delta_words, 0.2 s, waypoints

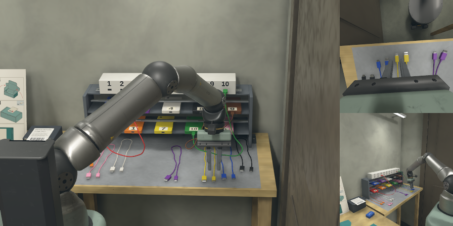R 119 929 1654, -1 97 -23, -100 0 7, 19. Camera 978, -1 40 91, 100 3 0

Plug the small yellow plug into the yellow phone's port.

R right 1 down 6 near 1 cw 1
